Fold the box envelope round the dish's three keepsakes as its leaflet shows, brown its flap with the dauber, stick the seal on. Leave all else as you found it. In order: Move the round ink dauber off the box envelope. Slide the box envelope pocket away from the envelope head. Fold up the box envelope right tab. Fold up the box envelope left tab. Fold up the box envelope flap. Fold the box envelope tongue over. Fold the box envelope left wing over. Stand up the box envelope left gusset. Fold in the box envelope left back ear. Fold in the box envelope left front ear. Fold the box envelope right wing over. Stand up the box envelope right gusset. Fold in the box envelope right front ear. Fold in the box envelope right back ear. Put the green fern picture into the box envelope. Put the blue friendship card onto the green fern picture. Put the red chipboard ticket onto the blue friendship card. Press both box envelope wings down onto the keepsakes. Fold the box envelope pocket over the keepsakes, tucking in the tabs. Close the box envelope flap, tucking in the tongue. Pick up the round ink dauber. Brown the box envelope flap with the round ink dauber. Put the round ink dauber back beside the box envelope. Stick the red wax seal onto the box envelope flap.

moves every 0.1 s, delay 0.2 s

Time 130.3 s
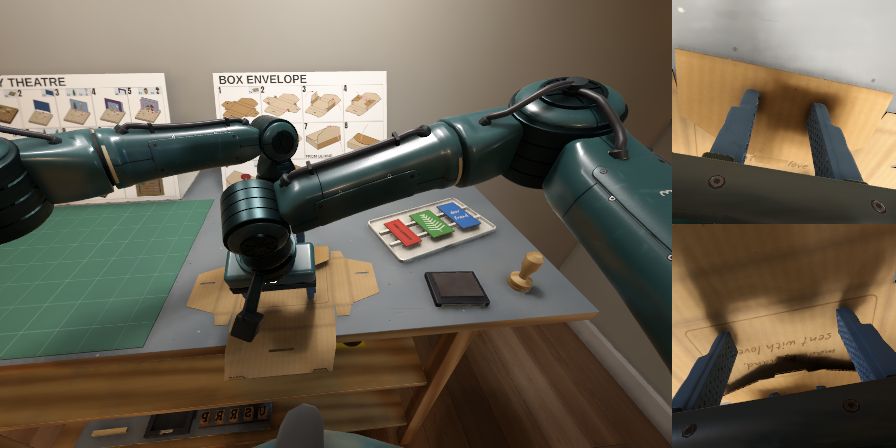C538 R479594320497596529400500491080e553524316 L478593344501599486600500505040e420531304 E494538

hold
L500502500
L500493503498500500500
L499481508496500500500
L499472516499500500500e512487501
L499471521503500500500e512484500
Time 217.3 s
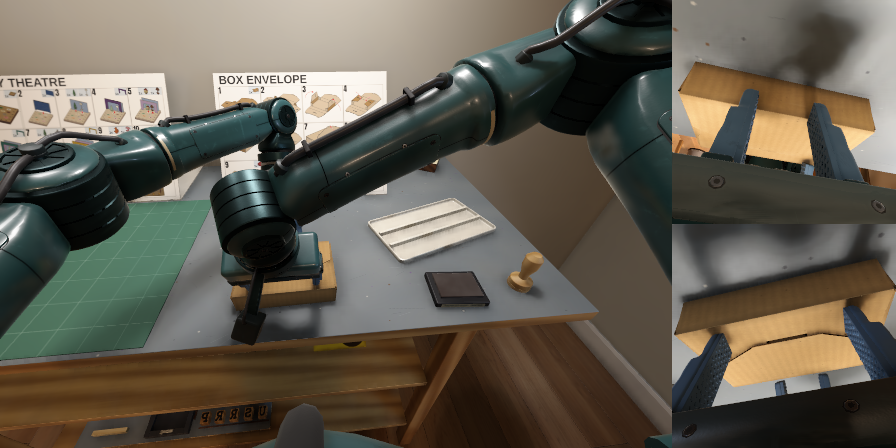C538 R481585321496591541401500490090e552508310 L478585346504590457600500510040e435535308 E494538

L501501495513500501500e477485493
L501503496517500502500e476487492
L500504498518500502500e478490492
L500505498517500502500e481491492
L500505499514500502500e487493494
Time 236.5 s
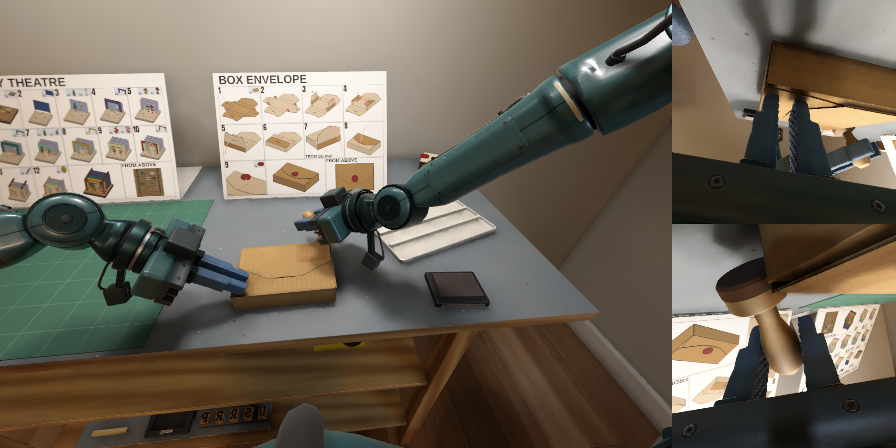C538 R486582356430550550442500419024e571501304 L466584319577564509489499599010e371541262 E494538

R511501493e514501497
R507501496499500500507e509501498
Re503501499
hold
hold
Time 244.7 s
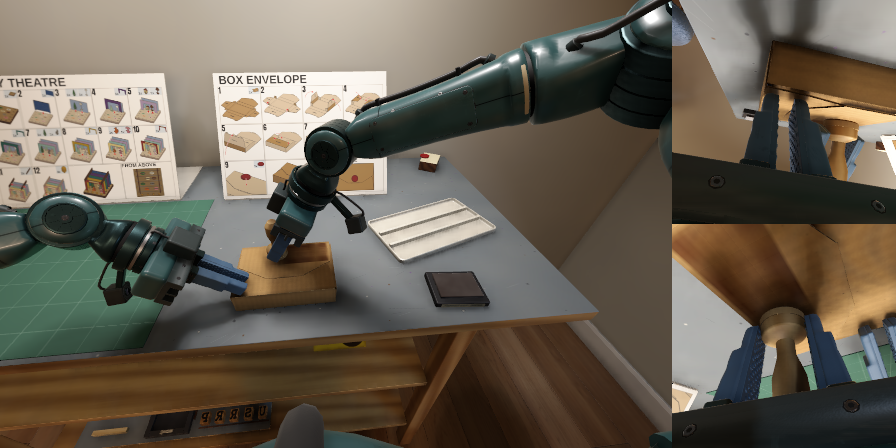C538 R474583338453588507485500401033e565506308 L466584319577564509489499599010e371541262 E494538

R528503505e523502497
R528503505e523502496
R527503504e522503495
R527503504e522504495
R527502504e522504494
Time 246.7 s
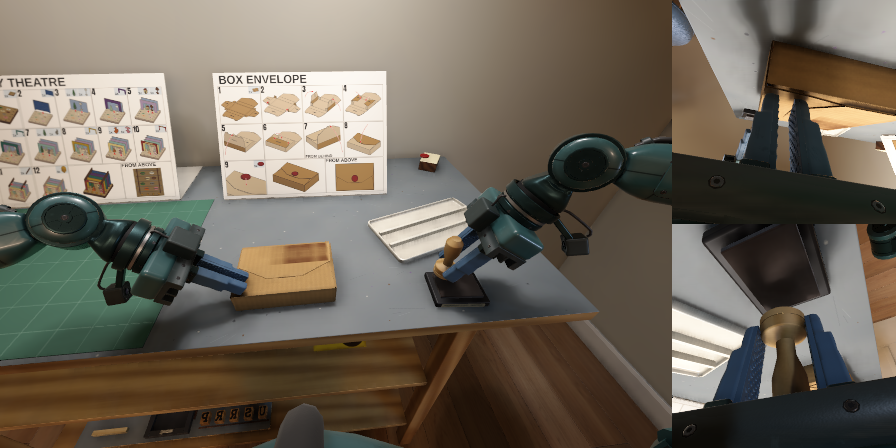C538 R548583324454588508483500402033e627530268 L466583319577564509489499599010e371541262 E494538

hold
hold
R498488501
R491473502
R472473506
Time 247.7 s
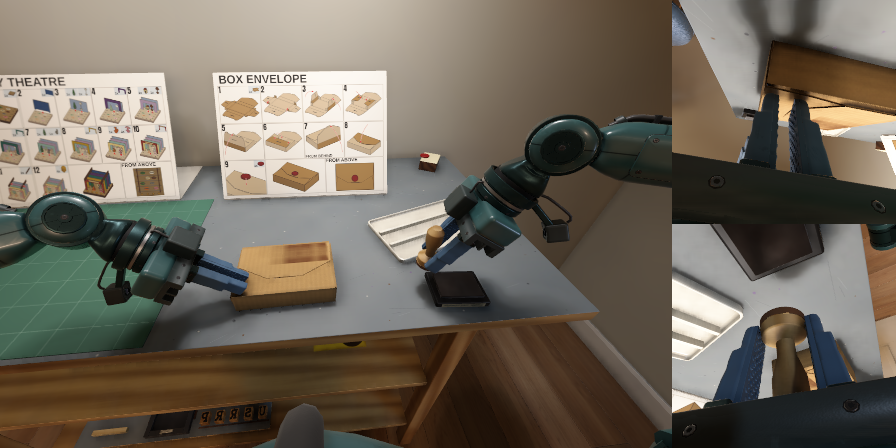C538 R535578327455589507483499401033e621524279 L466583319577564509489499599010e371541262 E494538

R449500510500500501500e460486532
R448500510e457489530
R447500510e454491528
R448500510e454493524
R448500510e453496521
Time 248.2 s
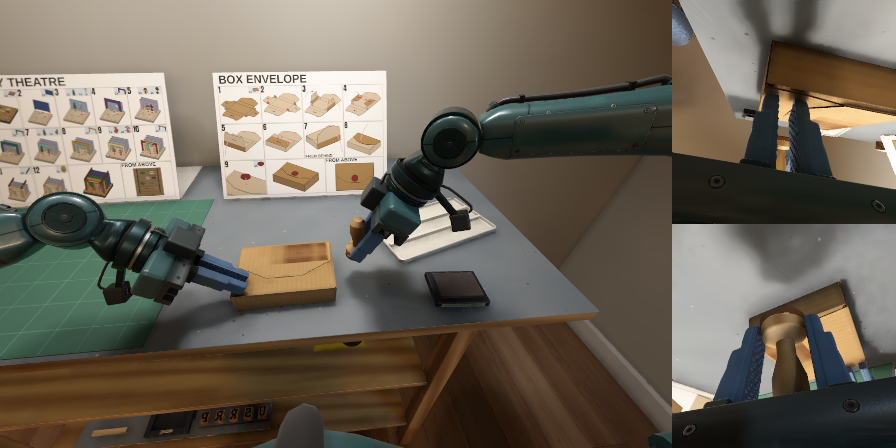C538 R507578332454589507484499401033e599514298 L466583319577564509489499599010e371541262 E494538

R450503509500499501500e454500518
R463511507
R477517505
R490513503
R496505502
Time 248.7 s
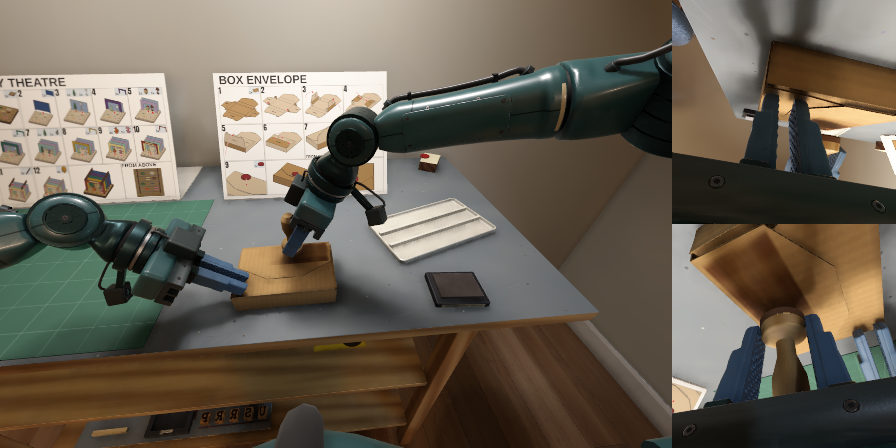C538 R481581337454589506485499401033e575514310 L466584319577564509489499599010e371541262 E494538

R489503500
R479503498
R474503497
R473503497e474499502
R474503497
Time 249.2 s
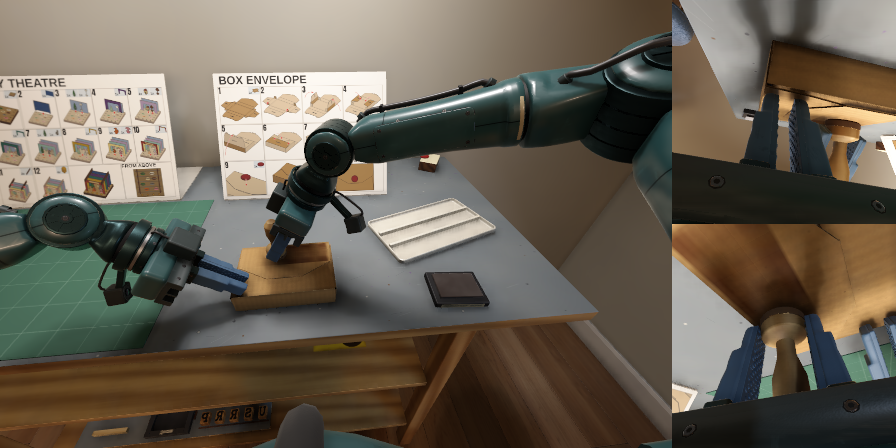C538 R473583338453588507485500401033e568515312 L466584319577564509489499599010e371541262 E494538

R478503497
R496503500
R516503502
R527503504
R529503504e524498497
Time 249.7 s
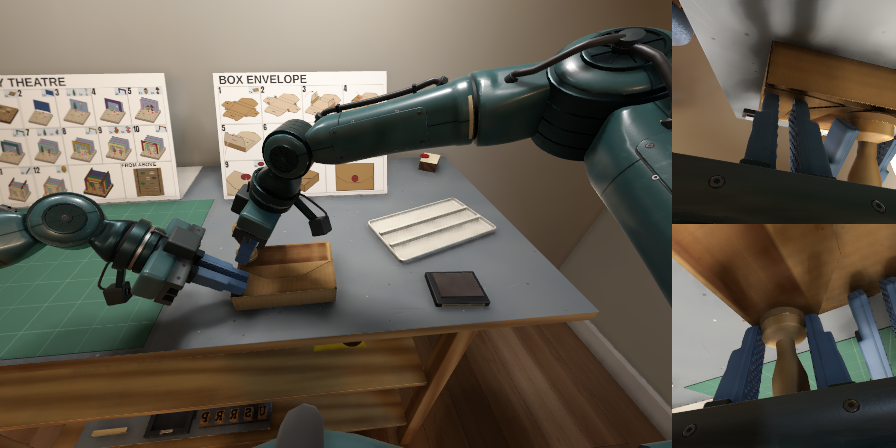C538 R463583336453588507485500401033e559515313 L466583319577564509489499599010e371541262 E494538

R528503504
R528502504
R527492502
R527483498
R535486495e533491486
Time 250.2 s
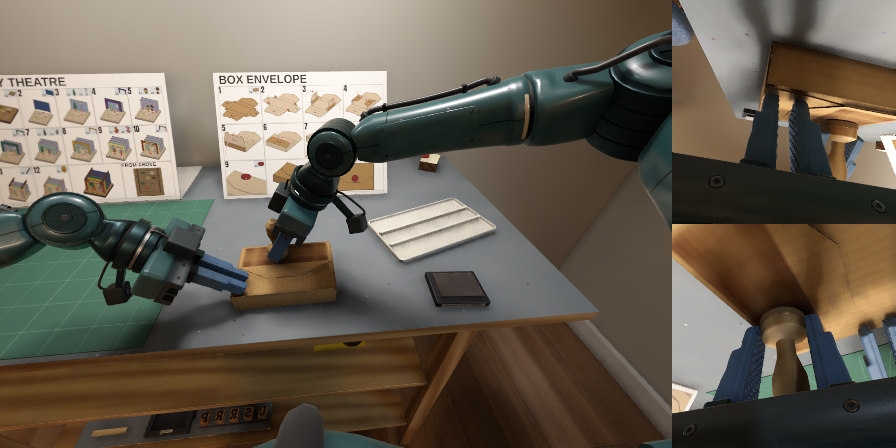C538 R477583338453588507485500401033e572515311 L466583319577564509489499599010e371541262 E494538

R546497493500501499500
R551503492
R550504491
R549504491e543509476
R550505492e542510472
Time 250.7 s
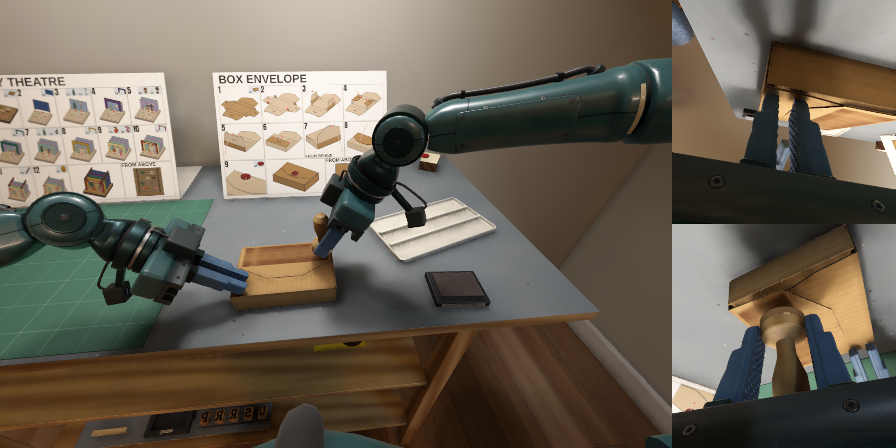C538 R498578334454588508484500401033e592513303 L466583319577564509489499599010e371541262 E494538

R551505492e541513469
R550504492e539516466
R550504491499501500500e535518464
R549505491
R550506492
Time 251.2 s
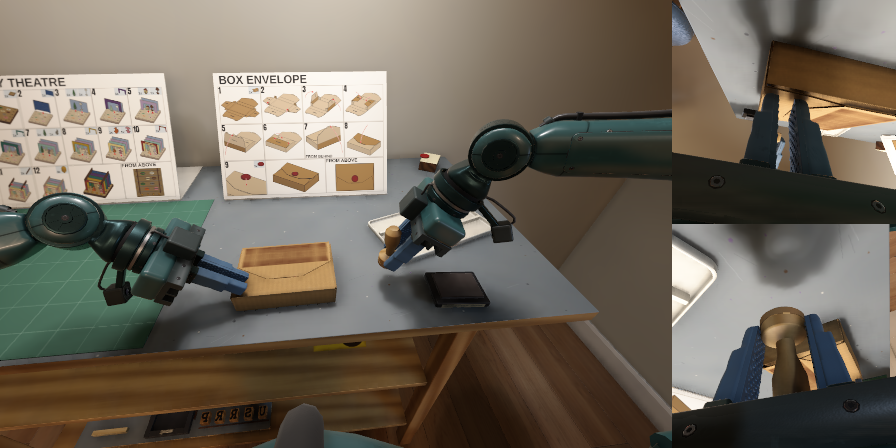C538 R526581329453588508484500401033e615521286 L466584319577564509489499599010e371541262 E494538

R547508493500500499500
R534516495
R518522497
R507516500
hold
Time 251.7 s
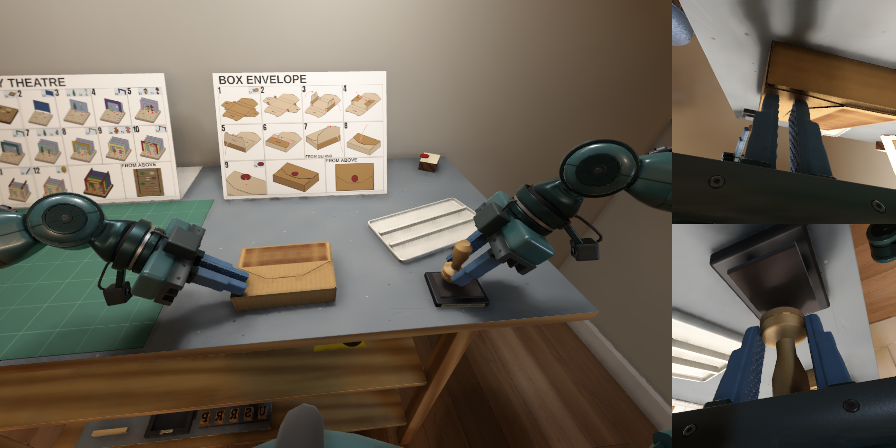C538 R550585324453588508483500401033e628533266 L466584319577564509489499599010e371541262 E494538

hold
R491494500
R479484499
R463485499e486478525
R452495498e478474534
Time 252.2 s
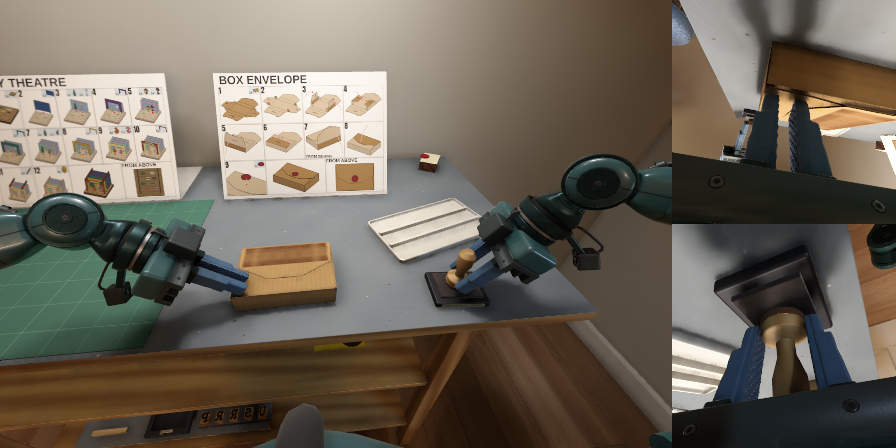C538 R550587323453588508483499401033e628534266 L466584319577564509489499599010e371541262 E494538

R448501498
R448504498
R450508498
R455514498e466487533
R473519500
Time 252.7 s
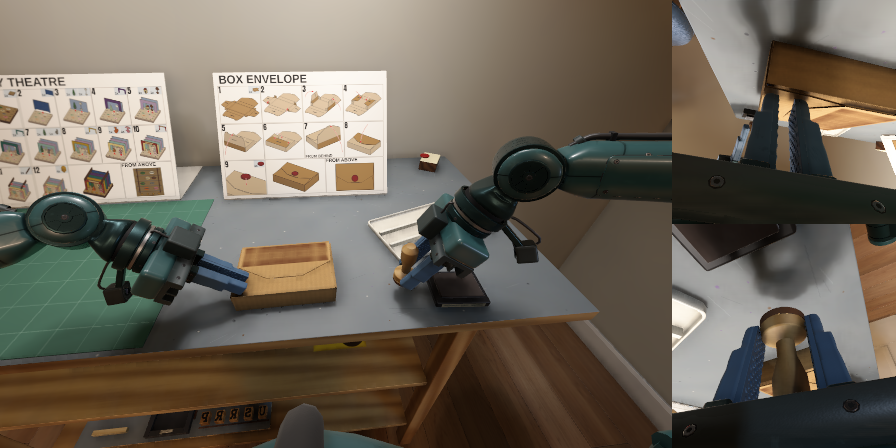C538 R526584322454589507483500401033e616522284 L466583319577564509489499599010e371541262 E494538

R490521500
R499514501
hold
hold
R501503501500500499519 L500499500
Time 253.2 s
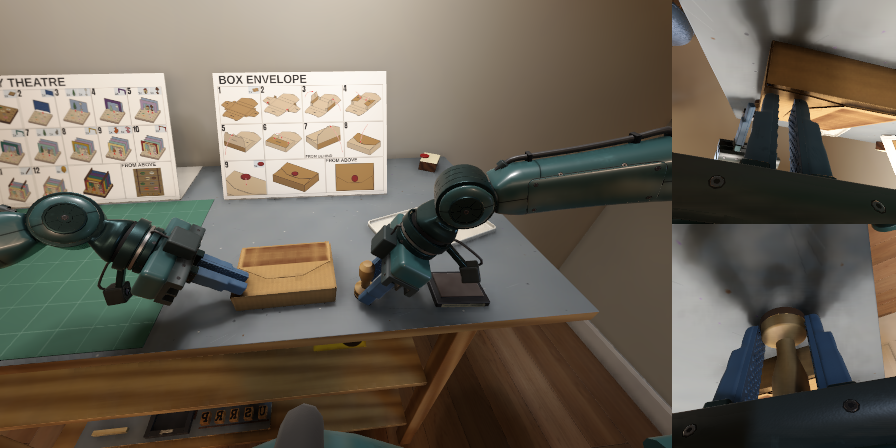C538 R513592322453588508483500401033e606520295 L466584319577564509489499599010e371541262 E494538

R501501501500501500500 L499492500499500501530
R506489500500505501500 L494484499
R512474499501508501500 L486479497
R515466499501511502500e518489477 L481476497
R517464499500512502500e518491475 L480476498
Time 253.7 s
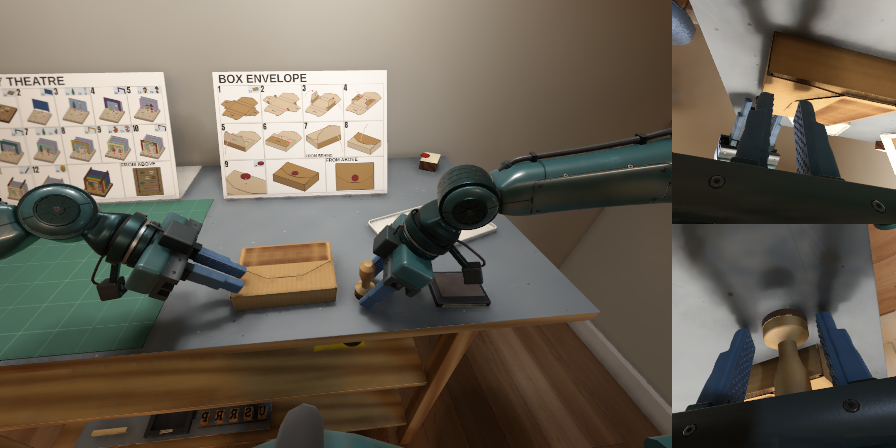C538 R514591322453588509480499402052e608520293 L465580319576564508489500599022e371540261 E494538

R520464500500512502500e519497474 L479475498
R522467502501512502500e520500473 L480475497
R525472504501511502500e519504474 L482478498
R525479506500510502500e516508478 L485483499
R516489505500507502500e510506486 L492490499
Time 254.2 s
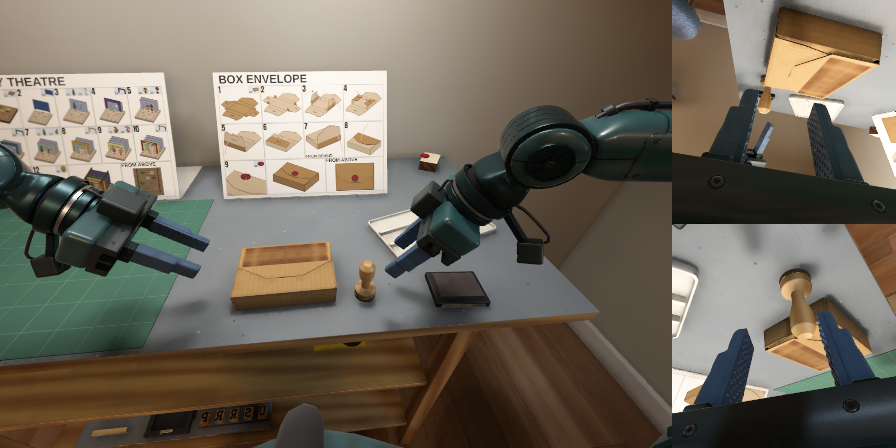C538 R525571322454586521459500409052e618517279 L454567317576564509489500599040e368537253 E494538

R505497502
L500500500
hold
hold
B500500501
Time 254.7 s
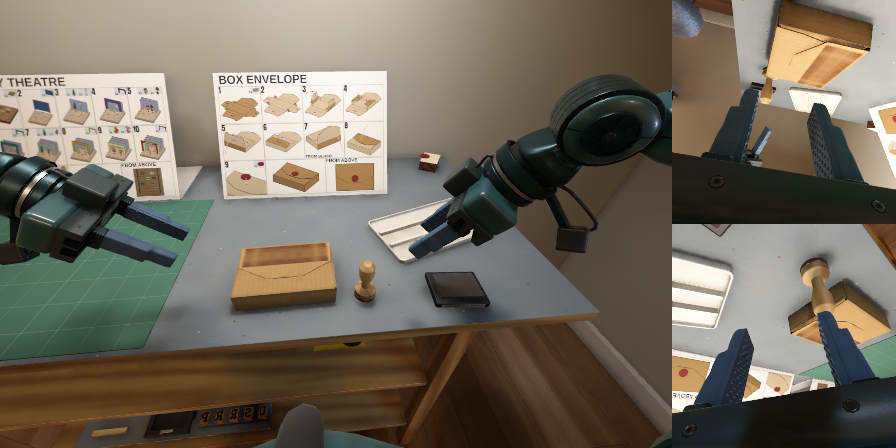C538 R532566323454585526450499414052e623520272 L450562317576565508489500599040e367537251 E494538

B500499502
B500498504
B501497506
B501496508
B501495509
B501494510
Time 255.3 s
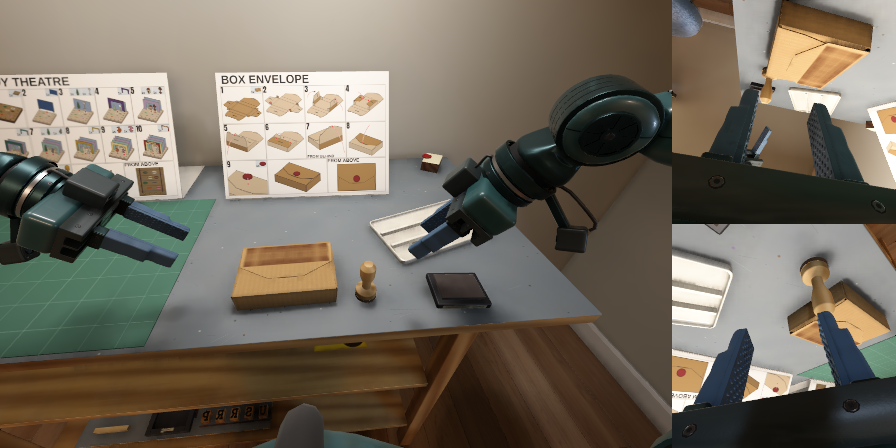C538 R532566323454585526450499413052e623519272 L450562317576565508489500599040e367537251 E494538

B501494512
B501493513
B501493514
B501492515
B502492516
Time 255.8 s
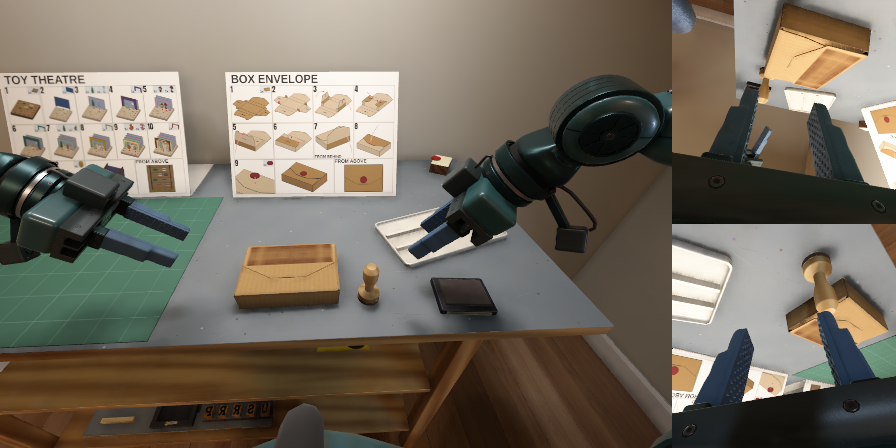C538 R532566323454585526450499413052e623519272 L450562317576564508489500599040e367537251 E494538

B502492516
B502492517
B501491517
B501491517
B502491517
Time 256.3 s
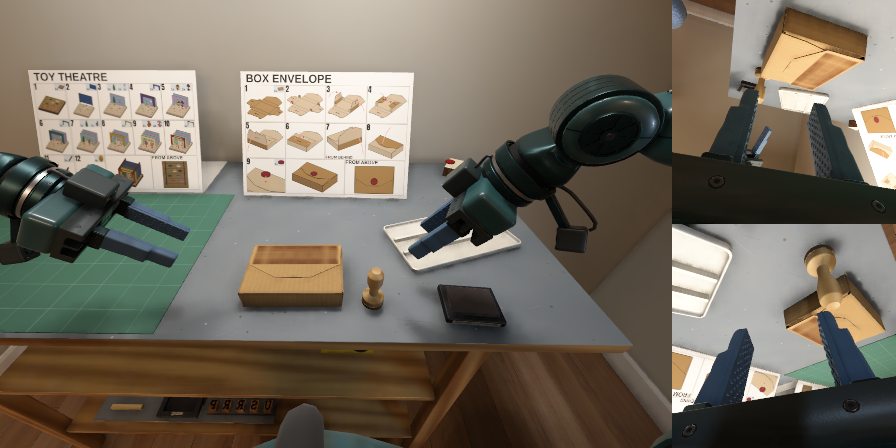C538 R532566323454585526450499413052e623519272 L450562317576565508489500599040e367537251 E494538

B502491517
B502492516
B501492515
B501492515
B501493514
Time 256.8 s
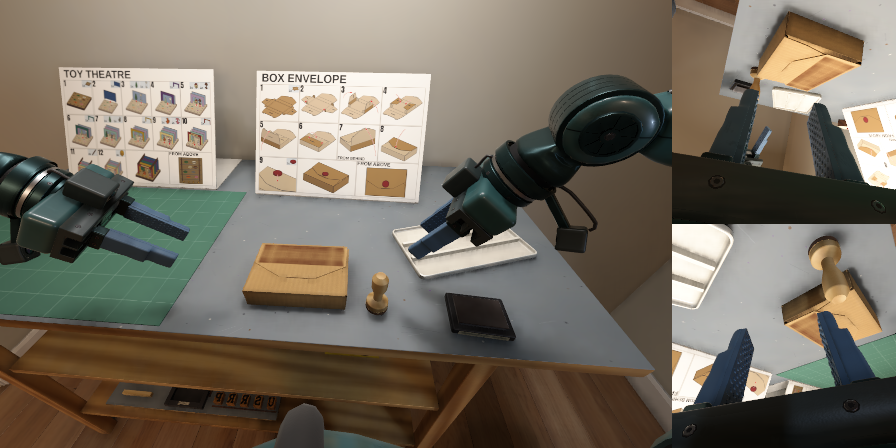C538 R531566323454585526450499413052e623519272 L450562317576565508489500599040e367537251 E494538

B501494513
B501494512
B501494511
R500500500 B501495509
B501497507
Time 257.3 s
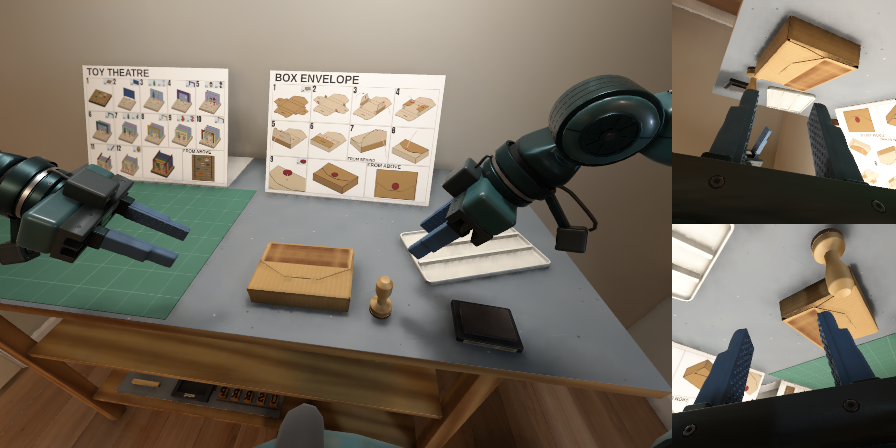C538 R532566323454585526450499413052e623519272 L450562317576565508489500599040e367537251 E494538

B501498505
B500498504
hold
hold
B501499501
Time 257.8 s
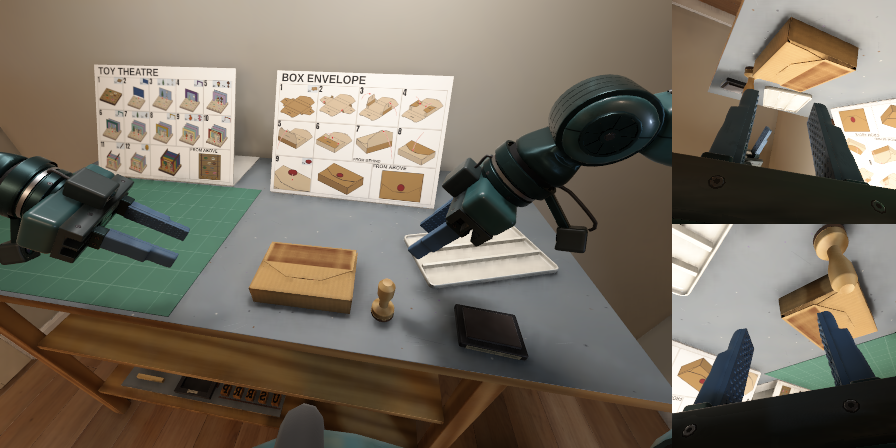C538 R531566323454585526450499413052e623519272 L450562317576565508489500599040e367537251 E494538

B501498503
B500498504
B500498505
B501497506
B501496507
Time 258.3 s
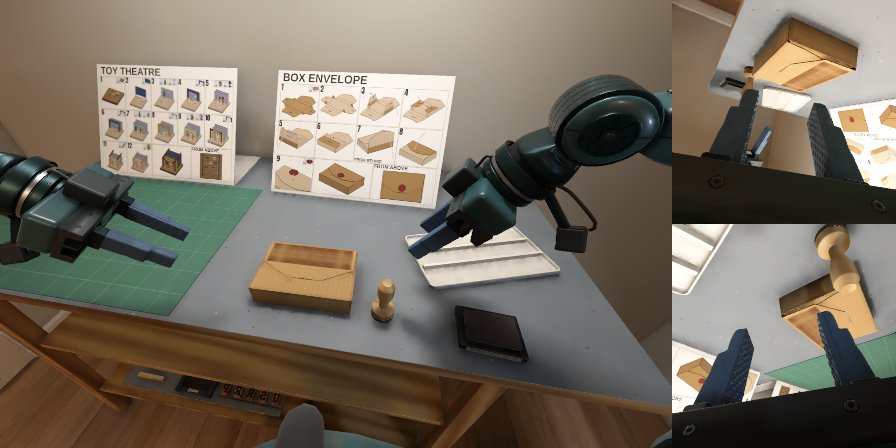C538 R531566323454585526450499413052e623519272 L450562317576565508489500599040e367537251 E494538

B501496508
B500496508
B500496508
B501496508
B501496508
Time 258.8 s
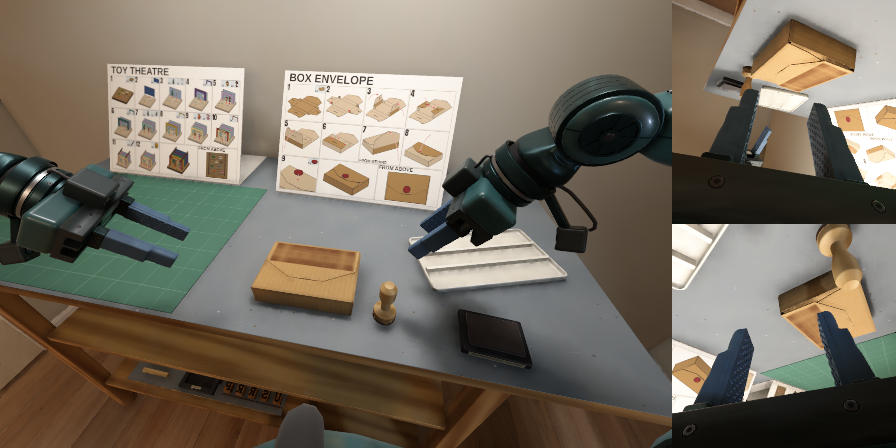C538 R531566323454585526450499413052e623519272 L450562317576565508489500599040e367537251 E494538

B501496507
B500497505
B500498504
B500499503
B501499502
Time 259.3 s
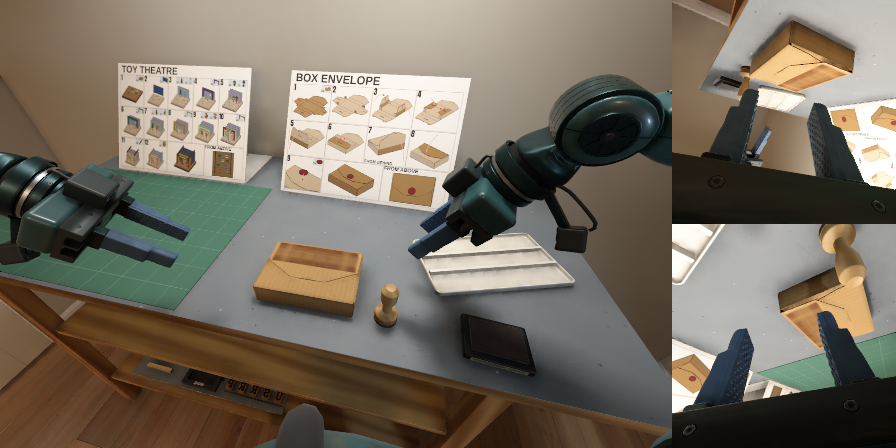C538 R531566323454585526450499413052e623519272 L450562317576565508489500599040e367537251 E494538

hold
hold
hold
R514501514501507500492
R529503529501513500500
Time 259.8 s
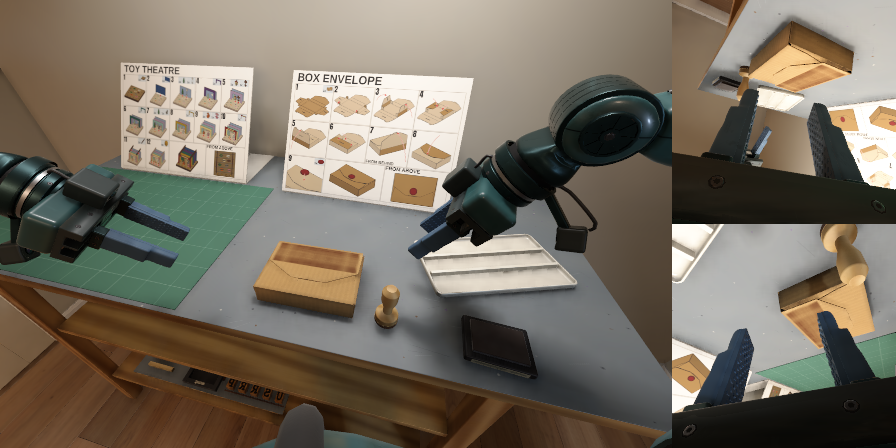C538 R531566323454585526450499413052e623519272 L450562317576565508489500599040e367537251 E494538

R535504535501515501500
R536503537501517501500
R537503537501517500500
R536503536502517500500e502502497
R537503537502517500500
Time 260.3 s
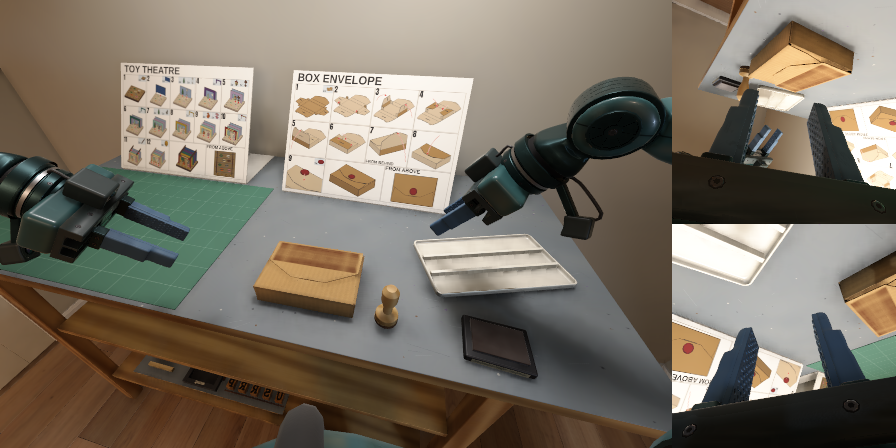C538 R546567337460584537432500427044e626524269 L450562317576565508489500599040e367537251 E494538

R536503536502517500500
R536504536502517501500
R536503536502516501500
R537502536501517500500
R537503536501517500500
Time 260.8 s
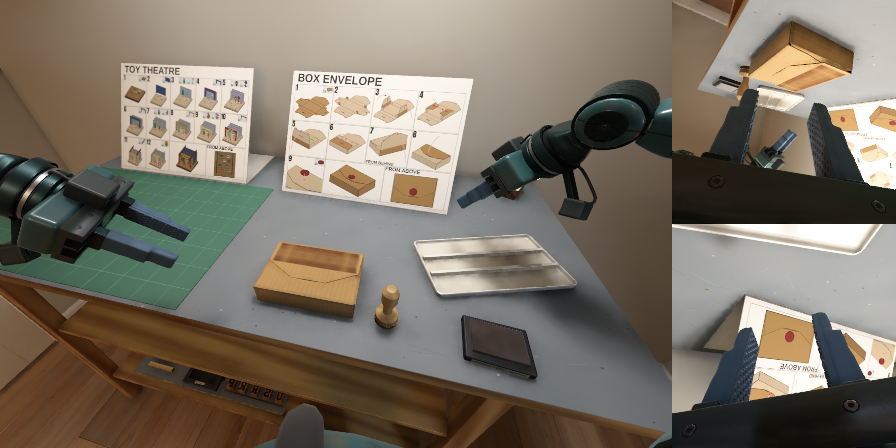C538 R566569357473582550412501452044e626526269 L450562317576565508489500599040e367537251 E494538

R536503536502517500500
R537503535502517500500
R536503535502516500500
R536503535502516501500
R536502535502517501500
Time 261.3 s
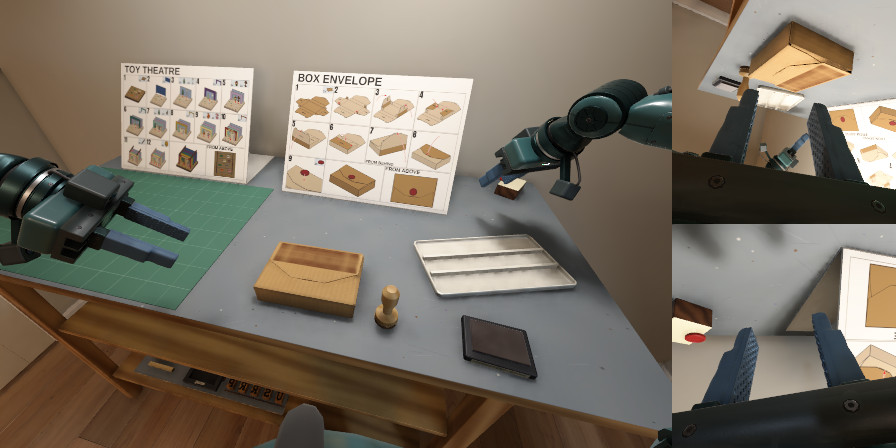C538 R587571377491581558402501482044e623525276 L450562317576565508489500599040e367537251 E494538

R536502534502517500500
R534502533502516500500e480497524
R529502528501514500500
R517500517501508500500
hold
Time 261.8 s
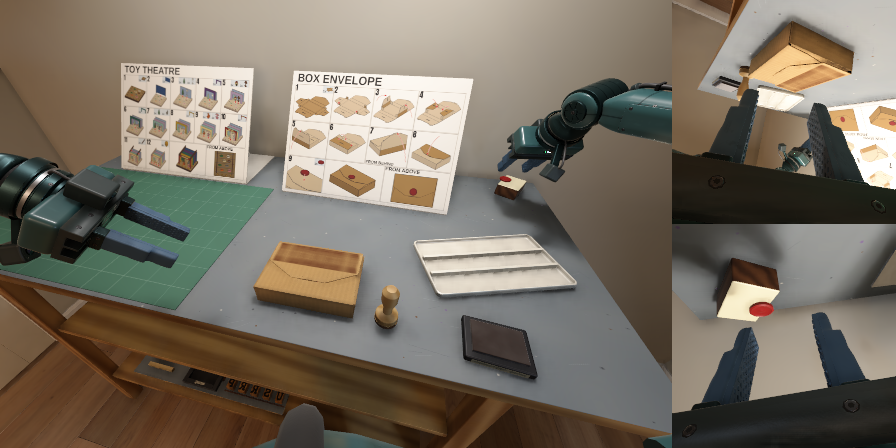C538 R608573395508579560401500514044e614524288 L450562317576565508489500599040e367537251 E494538

hold
R500500500
R501502502
R503511509
R504520516
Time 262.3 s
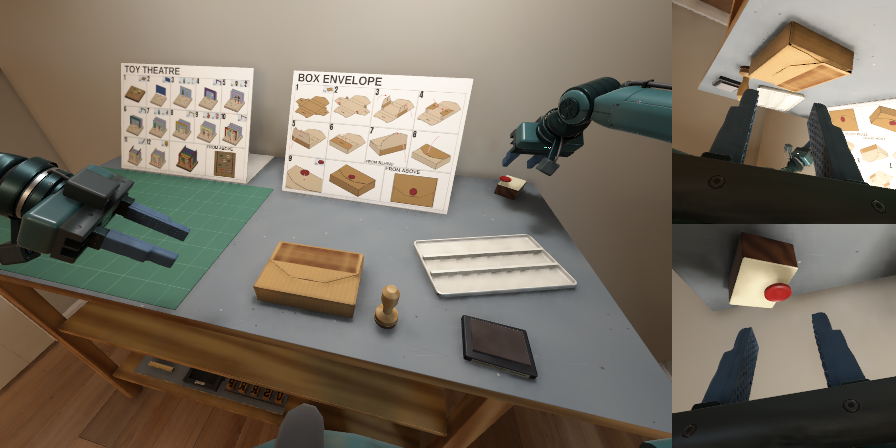C538 R612573400513579560402500521044e611525292 L450562317576565508489500599040e367537251 E494538

R504524519
R504524517
R503519511
R501514504
R500506501
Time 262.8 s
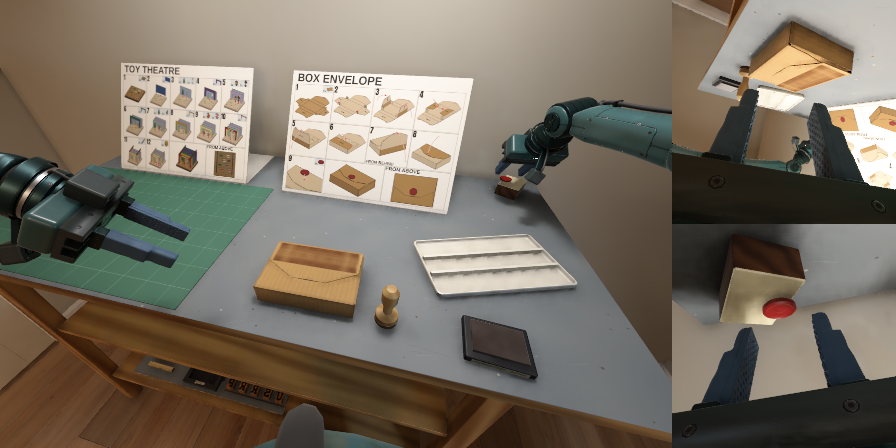C538 R615583407512579560402500521044e605531299 L450562317576565508489500599040e367537251 E494538

hold
hold
hold
R501502501500500500496
hold
hold
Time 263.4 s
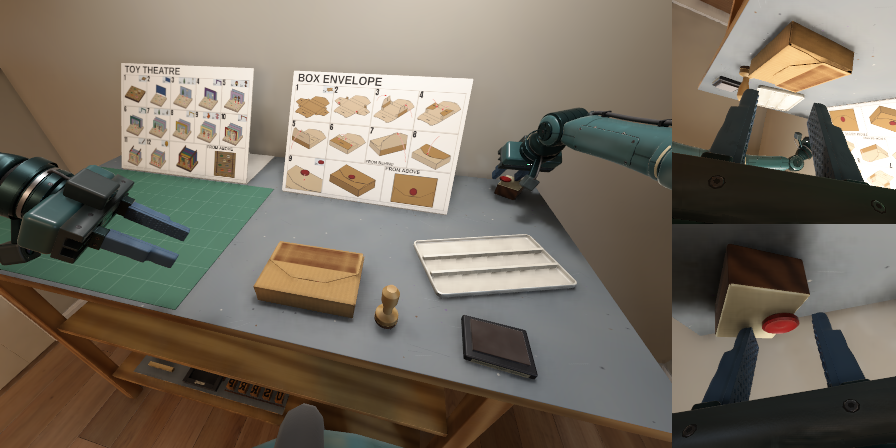C538 R615586408513579560402500521044e604534301 L450562317576565508489500599040e367537251 E494538

R500502500500500500496
hold
R499502500499500501496
hold
R499502500500500500496
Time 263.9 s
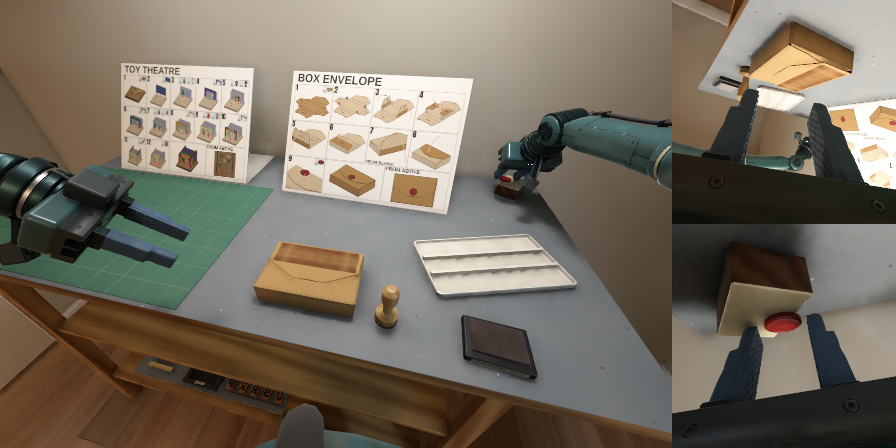C538 R616586409513579560402500521033e604534301 L450562317576565508489500599040e367537251 E494538

hold
R499502500500500500496
hold
R500502500499500501496
R500502500
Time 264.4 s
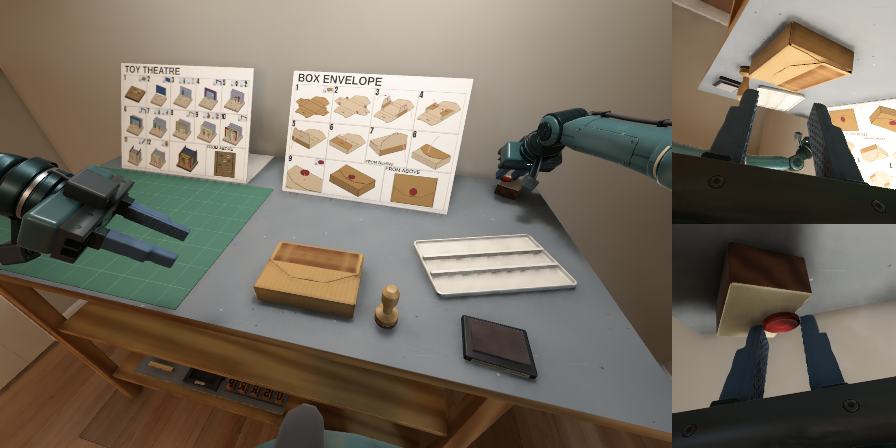C538 R615586409513578561402500521027e604534301 L450562317576565508489500599040e367537251 E494538

hold
hold
hold
R498488492500498500500
R494475483500496500500e519480480
R487475471500494500500
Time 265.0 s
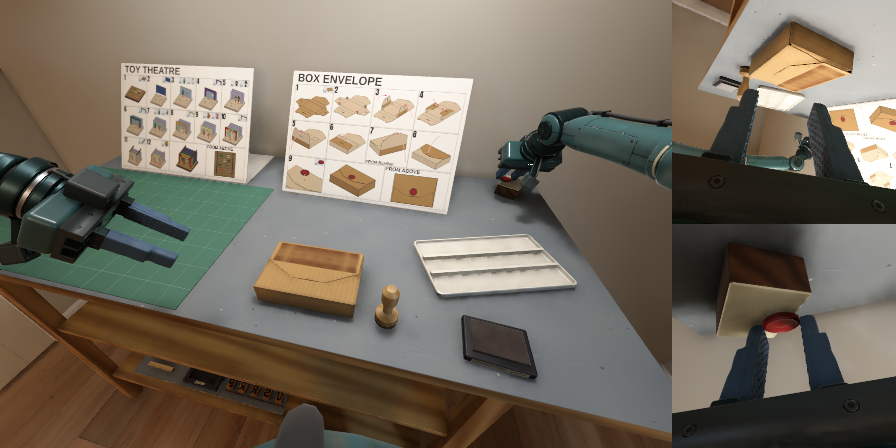C538 R615586408513579560402500521027e603534301 L450562317576565508489500599040e367537251 E494538

R476488463500493500500
R467496464500493500500e526499471
R460498469499494500500e516501480
R456499473499494500500e509498487
R455500474500494501500e506497491
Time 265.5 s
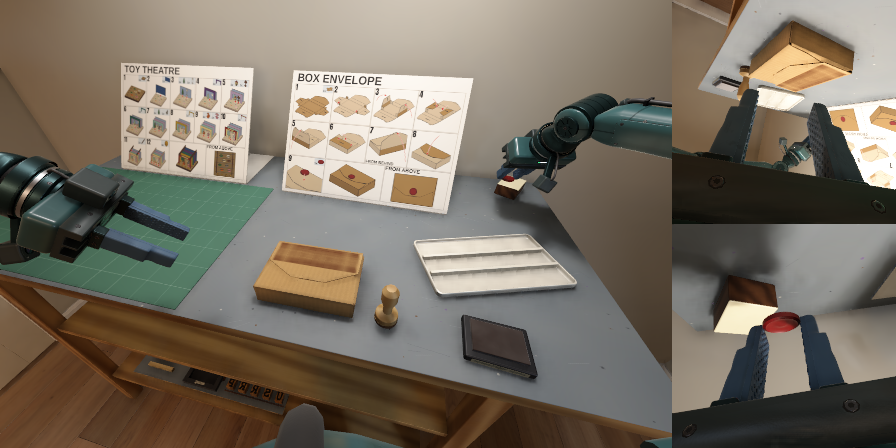C538 R603577392506579561400500509027e616527286 L450562317576565508489500599040e367537251 E494538

R454500474500493501500
R455500475500493500500
R455500475500493500500
R455500474499493500500
R455500474499493500500e495492504
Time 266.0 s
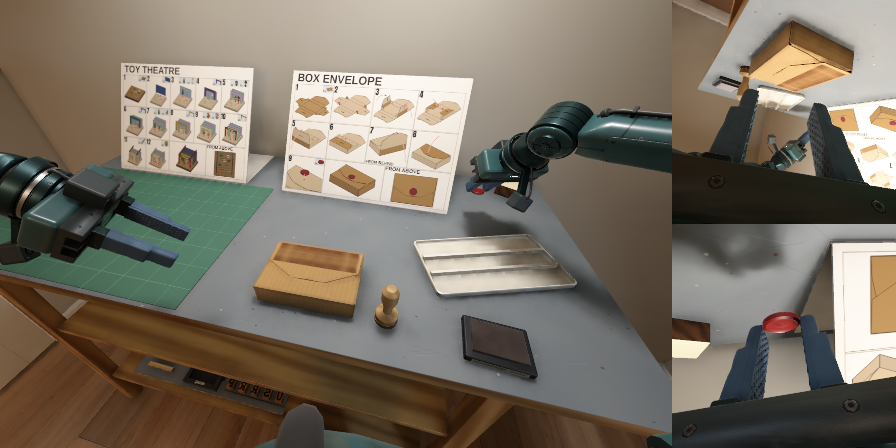C538 R578577378498579562400500497027e620526281 L450562317576565508489500599040e367537251 E494538

R455500475500494500500e493490506
R455500475500494500500e492492508
R455501475500493500500e489493511
R455501474500493500500e487492513
R455500474500493501500e484491514
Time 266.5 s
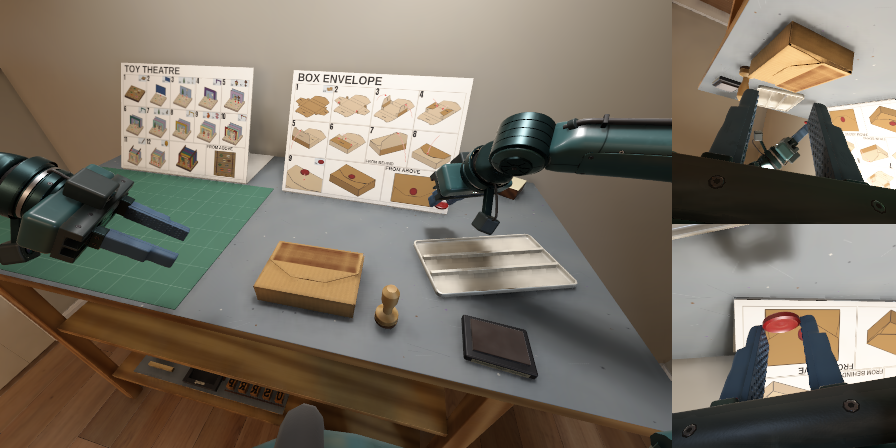C538 R552577364491579561401500485027e617522284 L450562317576565508489500599040e367537251 E494538

R455500474499493501500
R455500474500493500500
R455500475500494500500
R455500475500494500500e471488519
R455500474500493500500e468487518
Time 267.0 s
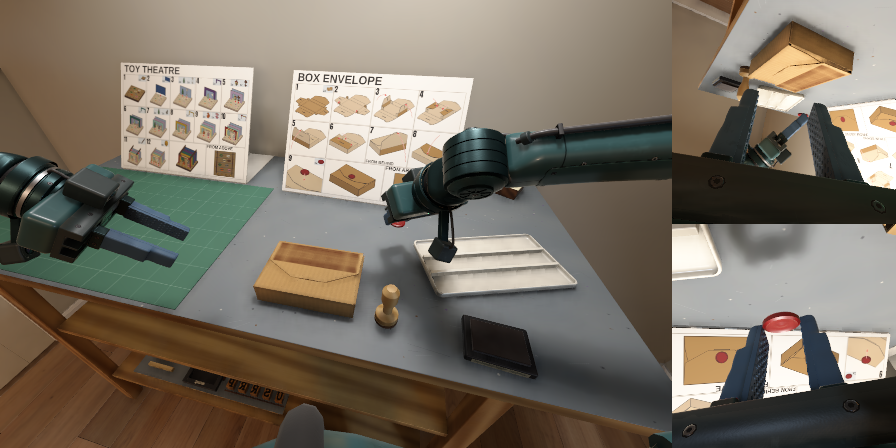C538 R527577350483579559404500472027e608517292 L450562317576565508489500599040e367537251 E494538

R456500474500493500500e467490517
R455500473499493501500e464493517
R455500474499493501500e462492515
R458500476500494500500
R464500479500495500500
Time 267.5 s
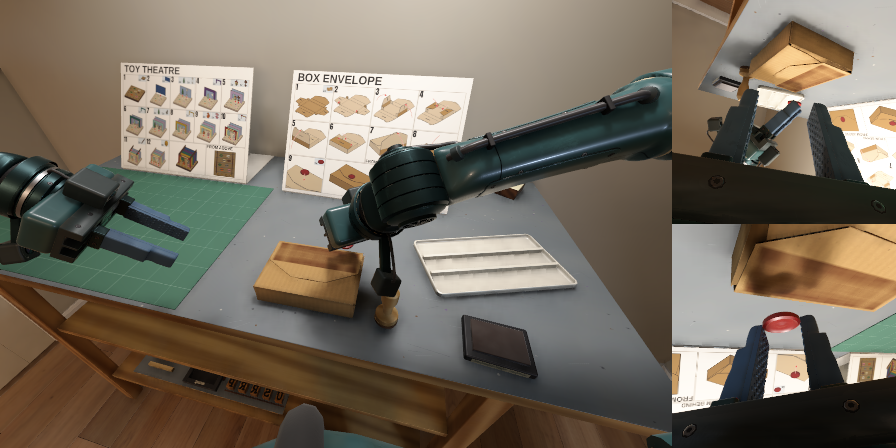C538 R502577336476579556408500461027e590512303 L450562317576565508489500599040e367537251 E494538

R479500487500497500500
hold
R500500500
hold
R500502500
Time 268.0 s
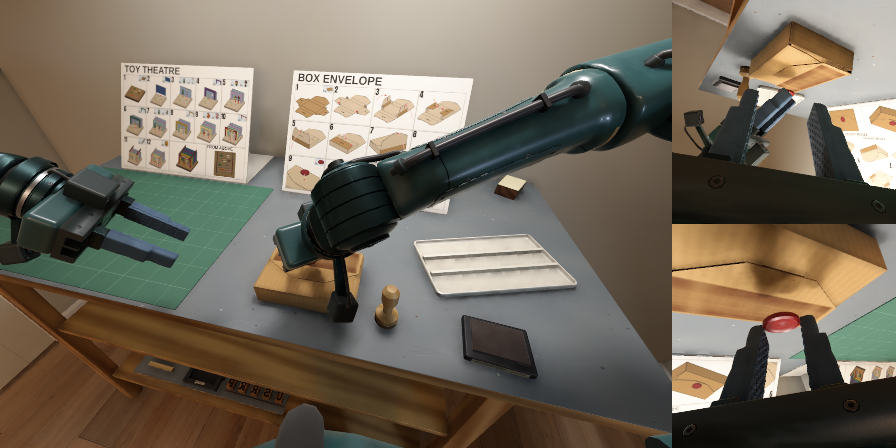C538 R490577329473579555410500455027e575510308 L450562317576565508489500599040e367537251 E494538

R500511502
R500519503
R500519502
R499514500e497507504
R499508500e498503502
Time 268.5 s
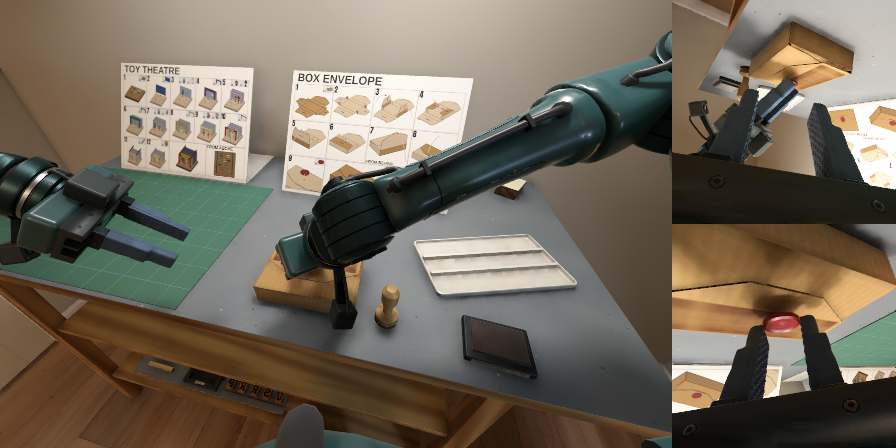C538 R490583329473579555410500456027e575512309 L450562317576565508489500599040e367537251 E494538

R500504500500499500500
hold
hold
R500501500
R500499500
R501498498499500500500
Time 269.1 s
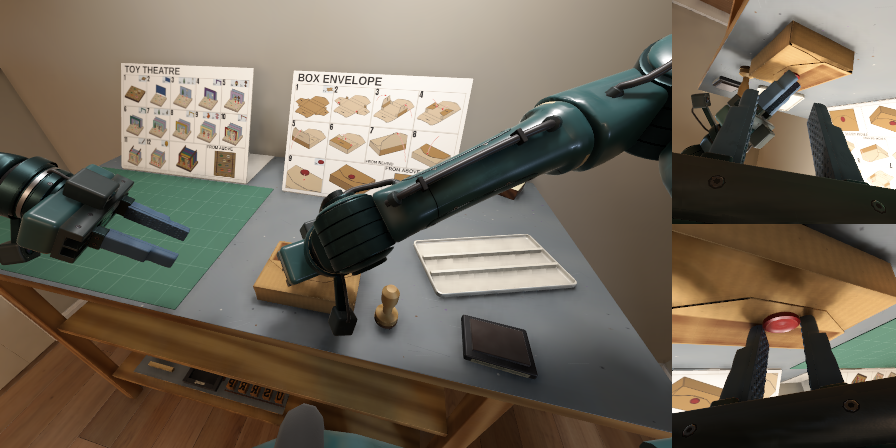C538 R490585330472578556411500455027e574514310 L450562317576565508489500599040e367537251 E494538

R502499497
R501502498
R500504500
R500503500
hold
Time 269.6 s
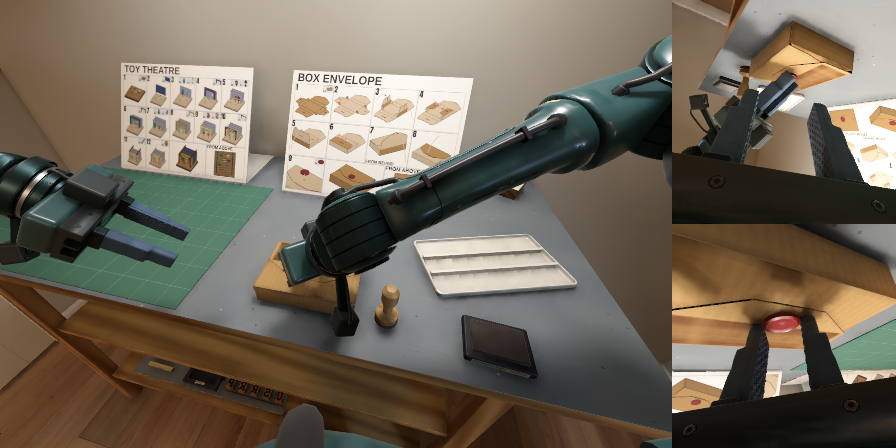C538 R490584329472579555411500455027e575514310 L450562317576565508489500599040e367537251 E494538

hold
R500503500499500500514
R500503500499500500509
hold
hold
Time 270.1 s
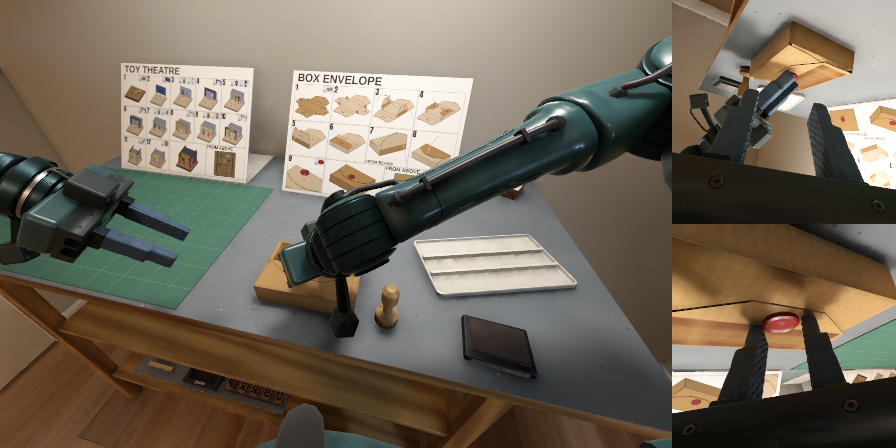C538 R490584329472579555411500455033e575514310 L450562317576565508489500599040e367537251 E494538

R501499500
R501493500
R500490500500500500471e500491496
hold
hold
hold
